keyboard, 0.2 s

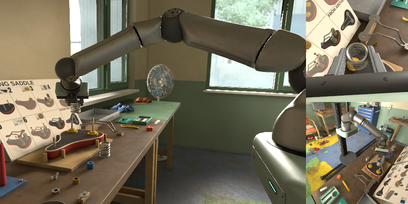R -317 132 805, -22 60 77, 96 0 27, 38. Base. Camera 313, 0 15 99, 100 -3 0

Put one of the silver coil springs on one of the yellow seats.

> a17 f3 w11 x38
